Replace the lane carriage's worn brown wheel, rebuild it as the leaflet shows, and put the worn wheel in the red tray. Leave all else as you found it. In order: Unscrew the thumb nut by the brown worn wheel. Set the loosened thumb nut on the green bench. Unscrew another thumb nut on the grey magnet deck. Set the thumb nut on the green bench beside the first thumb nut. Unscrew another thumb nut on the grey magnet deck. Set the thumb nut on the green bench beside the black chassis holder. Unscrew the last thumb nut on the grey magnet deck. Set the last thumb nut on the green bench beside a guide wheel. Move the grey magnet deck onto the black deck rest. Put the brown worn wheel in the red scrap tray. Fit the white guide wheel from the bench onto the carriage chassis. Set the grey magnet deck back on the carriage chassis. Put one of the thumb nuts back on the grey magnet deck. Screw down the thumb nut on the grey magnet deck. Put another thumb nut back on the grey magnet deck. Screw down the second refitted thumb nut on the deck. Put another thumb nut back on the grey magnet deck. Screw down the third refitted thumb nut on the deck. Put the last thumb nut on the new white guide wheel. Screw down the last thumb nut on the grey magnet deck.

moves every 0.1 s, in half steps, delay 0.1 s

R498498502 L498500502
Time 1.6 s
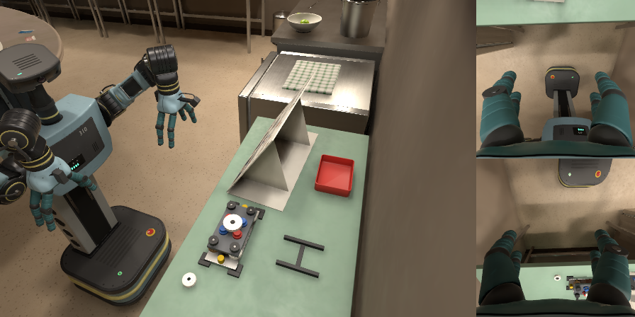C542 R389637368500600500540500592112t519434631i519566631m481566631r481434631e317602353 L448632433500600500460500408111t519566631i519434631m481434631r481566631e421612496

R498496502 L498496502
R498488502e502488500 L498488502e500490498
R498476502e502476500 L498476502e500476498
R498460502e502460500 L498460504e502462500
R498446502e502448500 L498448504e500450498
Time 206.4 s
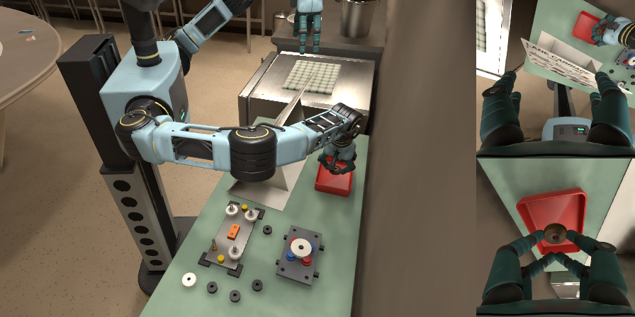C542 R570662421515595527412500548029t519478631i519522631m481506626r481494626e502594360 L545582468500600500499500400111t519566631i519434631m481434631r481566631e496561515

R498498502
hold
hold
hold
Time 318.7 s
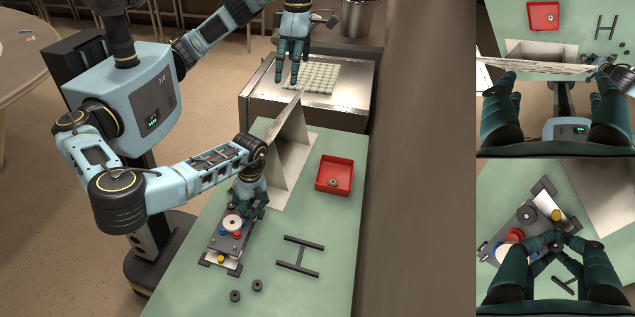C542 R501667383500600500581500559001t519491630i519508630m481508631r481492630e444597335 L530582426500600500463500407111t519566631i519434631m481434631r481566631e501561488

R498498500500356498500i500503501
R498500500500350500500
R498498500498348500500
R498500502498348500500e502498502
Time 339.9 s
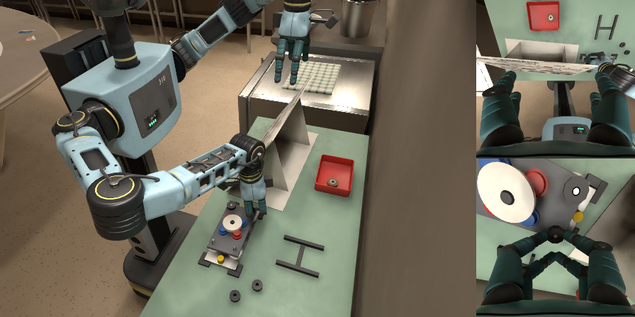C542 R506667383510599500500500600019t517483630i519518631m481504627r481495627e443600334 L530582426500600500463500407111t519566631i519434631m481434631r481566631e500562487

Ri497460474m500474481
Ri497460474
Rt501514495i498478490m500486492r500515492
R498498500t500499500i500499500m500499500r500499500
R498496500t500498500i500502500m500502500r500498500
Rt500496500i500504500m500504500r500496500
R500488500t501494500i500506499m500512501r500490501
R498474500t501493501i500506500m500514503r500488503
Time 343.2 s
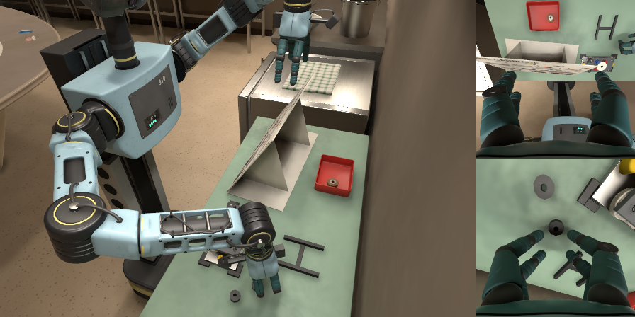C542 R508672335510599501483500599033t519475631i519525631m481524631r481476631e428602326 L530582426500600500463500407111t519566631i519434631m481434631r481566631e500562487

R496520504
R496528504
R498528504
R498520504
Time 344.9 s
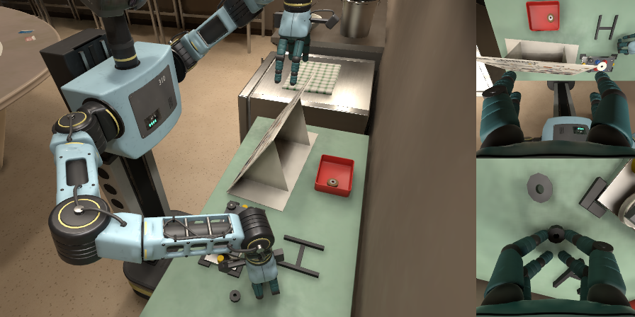C542 R508678335510599501483500599020t519483631i519519631m481506627r481493627e428604326 L530582426500600500463500407111t519566631i519434631m481434631r481566631e500562487

R498468502t500513495i500478491
R498438504500498500500
R489406516502494500500
R477392535502490500500
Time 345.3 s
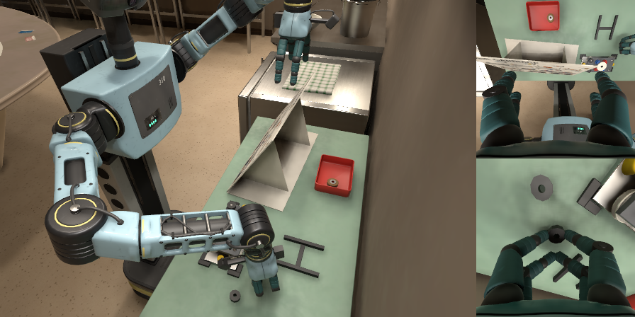C542 R508671336510599502482500598019t519484630i519519631m481506627r481494627e427602325 L530582426500600500463500407111t519566631i519434631m481434631r481566631e500562487

R454412566500482500500e464468489
R433446596500476500500e462476489
R426486605500472500500
R430510598500474502500
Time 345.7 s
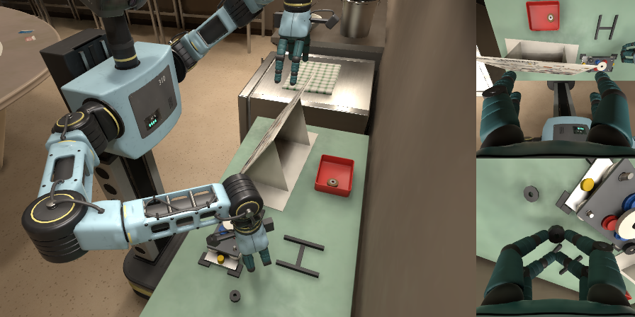C542 R500660347511599503472501596019t519484630i519519631m481506627r481494627e421598324 L530582426500600500463500407111t519566631i519434631m481434631r481566631e500562487

R451518570
R471514541502490502500
hold
hold
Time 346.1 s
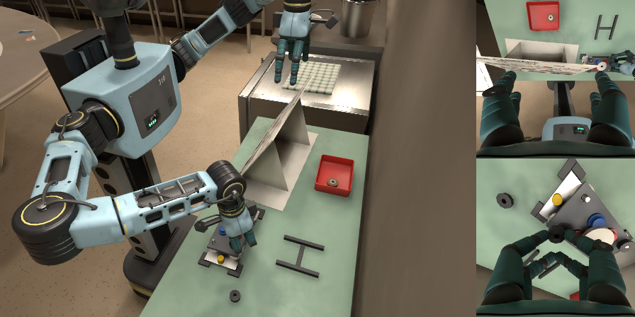C542 R494662356510599504465500594019t519484630i519519631m481506627r481494627e419599323 L530582426500600500463500407111t519566631i519434631m481434631r481566631e500562487

hold
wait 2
R498500500
R498504498
R498508498
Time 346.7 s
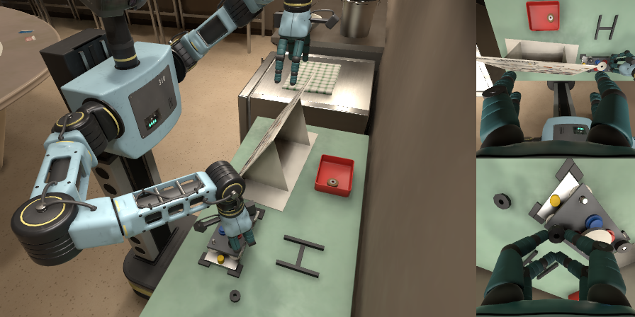C542 R494663356510599504464500593019t519484630i519519631m481506627r481494627e418599323 L530582426500600500463500407111t519566631i519434631m481434631r481566631e500562487

R498510500
R500510502
R500510502
R500512502
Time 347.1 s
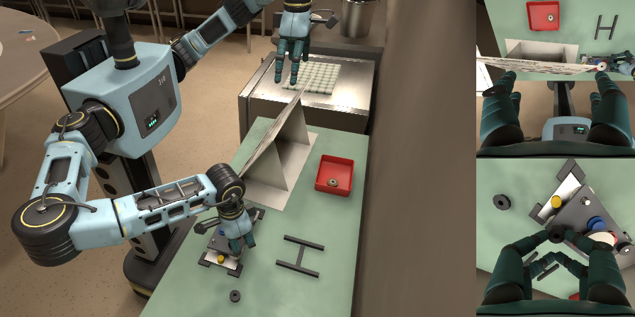C542 R494664355510599504464500593019t519484630i519519631m481506627r481494627e419600323 L530582426500600500463500407111t519566631i519434631m481434631r481566631e500562487

R500514502
R500496502
hold
hold
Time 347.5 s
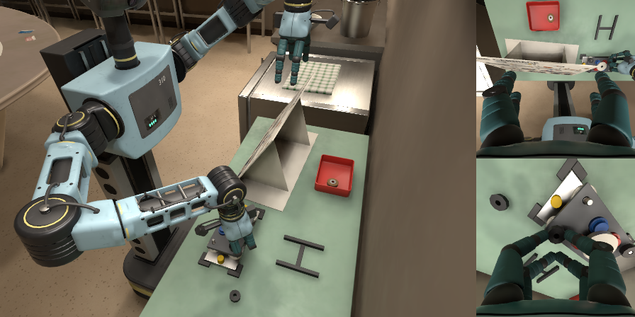C542 R494666356510599504464499593020t519483631i519519631m481506627r481494627e419600323 L531582426500600500463500407111t519566631i519434631m481434631r481566631e500562487

hold
hold
hold
R498500502t500512496i500477490
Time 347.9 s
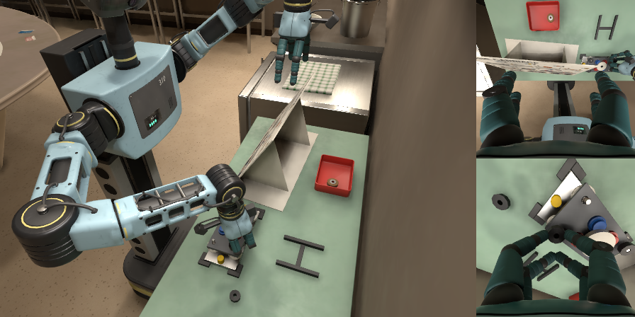C542 R494664356510599504464500593020t519484631i519519631m481506627r481494627e418600323 L530582426500600500463500407111t519566631i519434631m481434631r481566631e500562487

R498504502
R498506502498500500500
R496508502
R496508502
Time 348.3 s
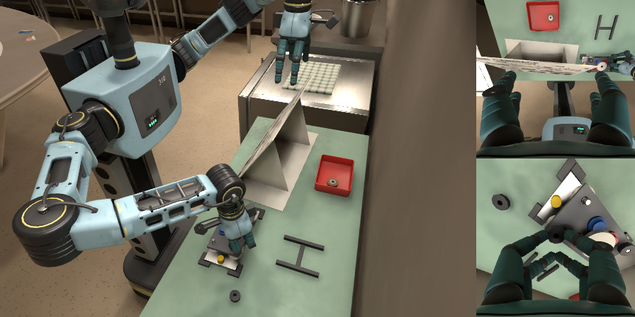C542 R494665356510599504464500593019t519483631i519519631m481506627r481494627e419600323 L530582426500600500463500407111t519566631i519434631m481434631r481566631e500562487

hold
hold
hold
hold
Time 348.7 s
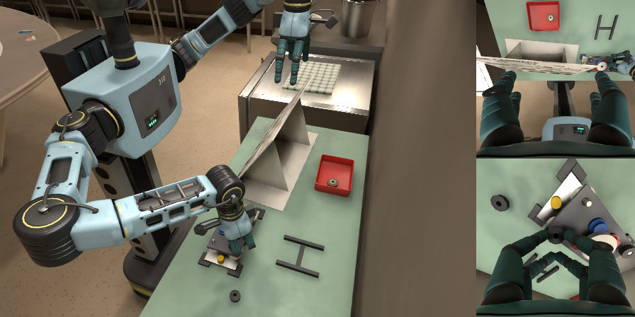C542 R494665356510599503464500593019t519483631i519519631m481506627r481494627e419600323 L530582426500600500463500407111t519566631i519434631m481434631r481566631e500562487

R498498494500546500500
R499496486500592500500
R497496482500630500500
R495498478500648500500e506494502
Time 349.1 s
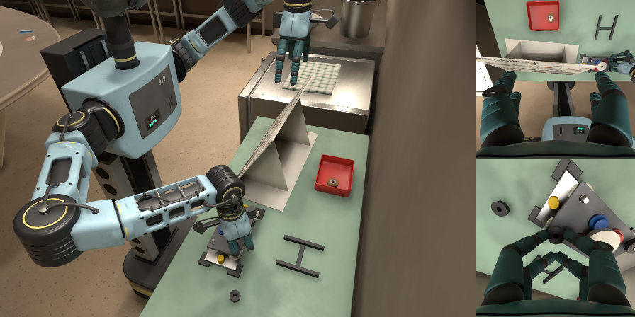C542 R494665354511599501489500599019t518483631i519519631m481506627r481494627e419600323 L530582426500600500463500407111t519566631i519434631m481434631r481566631e500562487

R489498480500654500500
R485498479498656500500
R481498483498656500500
R479500485498658500500
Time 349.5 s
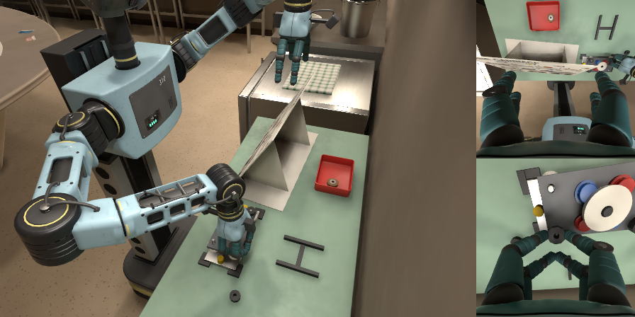C542 R493665351508599493564500577019t518484631i519519631m481506627r481494627e419600323 L530582426500600500463500407111t519566631i519434631m481434631r481566631e500562487

R474500489500658500500e508498502
R472500495500658500500e508496502
R472498501498656500500
R474498505498656500500
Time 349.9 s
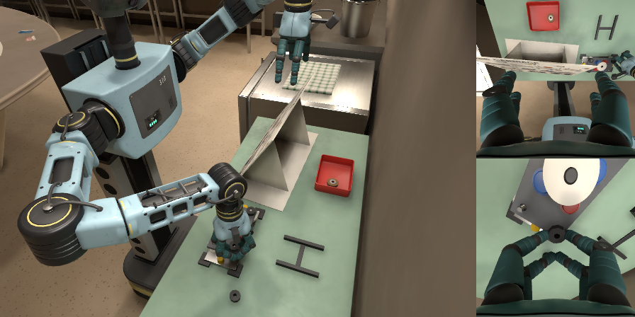C542 R490665350501599490600500505019t519484631i519520631m481506627r481494627e420600323 L530582426500600500463500407111t519566631i519434631m481434631r481566631e500562487

R476498511498656500500
R477500515500656500500e508504502
R479500517500658500500e506498502
R485500519500650500500e502500500
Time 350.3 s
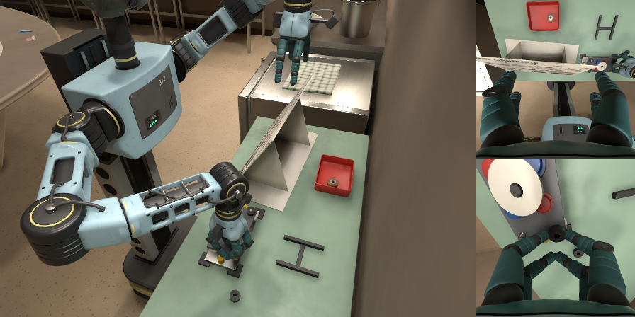C542 R486665351493599492572500430019t519484631i519520631m481506627r481494627e421600324 L530582426500600500463500407111t519566631i519434631m481434631r481566631e500562487

R489498516500612500500
hold
R494498504500530500500
hold
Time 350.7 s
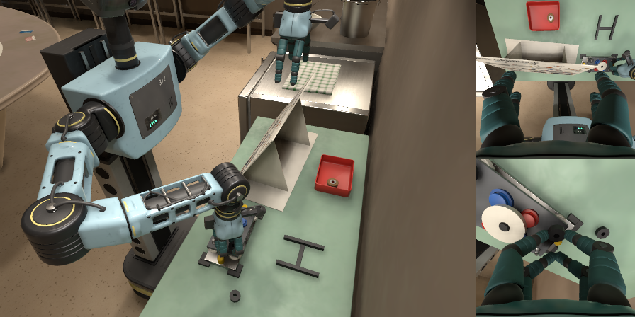C542 R485665354490599497523500403019t519484631i519519631m481506627r481494627e421600324 L530582426500600500463500407111t519566631i519434631m481434631r481566631e500562487

hold
hold
Rt500509497i500483494m500495498r500506498
R496496500t500503499i500494498m500498499r500502499
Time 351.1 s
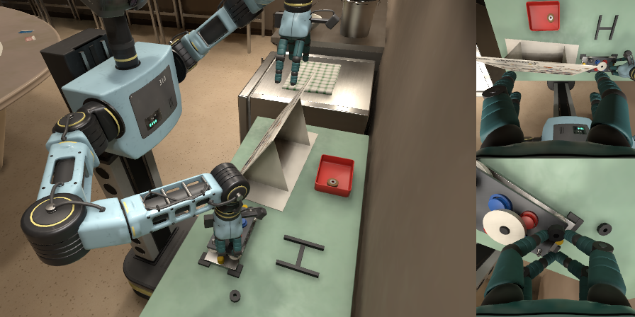C542 R485665354490599498520500402019t519483631i519519631m481506627r481494627e421600324 L530582426500600500463500407111t519566631i519434631m481434631r481566631e500562487

Rt500499500i500501500m500501500r500499500
R498492500500494500500t500497500i500503500m500503500r500497500
R500482494500462496500t500495500i500505500m500505500r500495500
R502472490502430494500t499495500i500506500m500511502r500490502
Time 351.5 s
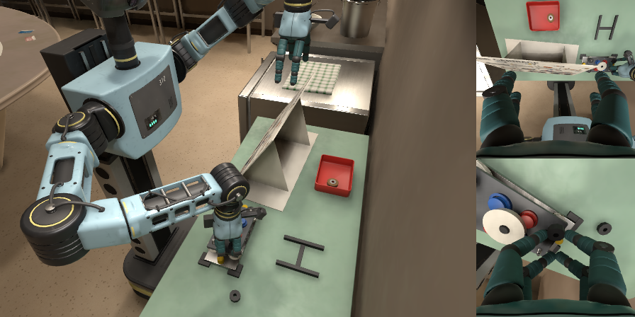C542 R485665353490599498521500402025t519481631i519521631m481508627r481492627e421600323 L530582426500600500463500407111t519566631i519434631m481434631r481566631e500562487

R504474490502432494500i500503500m500512503r500489503
R502482494500454496500t500499500i500499500m500511503r500490503
R500492498500478498500i500498500r500493502
Rm500504502
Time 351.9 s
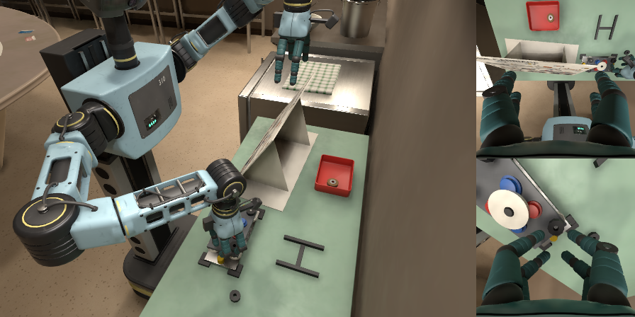C542 R485661352494600496550500414032t519476631i519524631m481519630r481481630e419600323 L530582426500600500463500407111t519566631i519434631m481434631r481566631e500562487

Rm500503501r500497501
hold
R500500504500494500500t500506500i500494500m500495500r500504501
R504500506502456498500t500503500i500498500m500498500r500501500
